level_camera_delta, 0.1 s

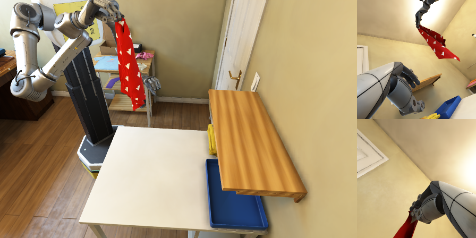R -216 184 786, 93 27 -24, 27 -96 -7, 0, tips 18 45 134, 25 53 136, 6 51 136, -11 47 129. L -130 689 1068, 51 40 -76, -22 92 34, 42, tips 14 -22 134, 25 -80 135, 7 -80 136, -11 -81 131. Base. Camera 1697, 2 65 76, 100 -4 0

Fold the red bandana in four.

R502501500500500500500t505538478i493476487m499487492r500500500 L502501500500500500500t500500500i500500500 B504449540
